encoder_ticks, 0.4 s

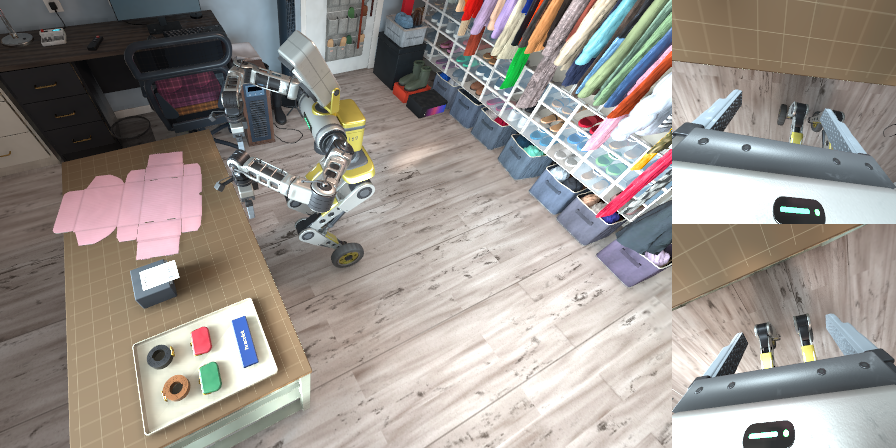R joints 105 26 -86 102 -75 98 -103, 399 -62 149, 0 0 -100, 0 -100 0, 110. L joints 115 58 -101 102 105 -97 44, 428 283 146, 0 0 -100, 0 -100 0, 110. Torso joints 230. Base. Camera 453 1134 1104, -25 -55 -80, -94 34 6
3237,2346,1074,3206,1196,3160,877,110,3351,2713,904,3213,3239,939,2545,110,230,0,0,2048

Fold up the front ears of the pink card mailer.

3237,2350,1074,3210,1195,3160,877,110,3350,2710,905,3211,3239,939,2547,110,230,14,0,2080
